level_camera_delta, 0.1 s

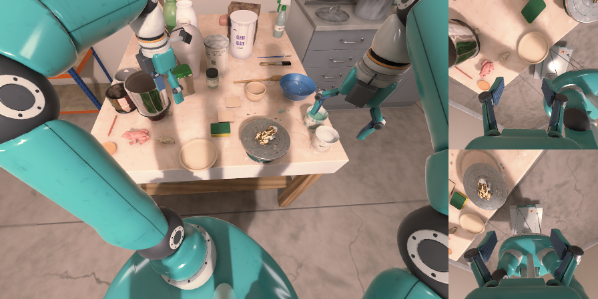R 255 314 270, 0 100 0, 75 0 -66, 96. L -158 352 419, 0 100 0, 74 0 -67, 72. Camera 668, 0 84 54, 100 0 0

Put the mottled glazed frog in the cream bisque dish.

R516499469500500500500 L541520501500504500499
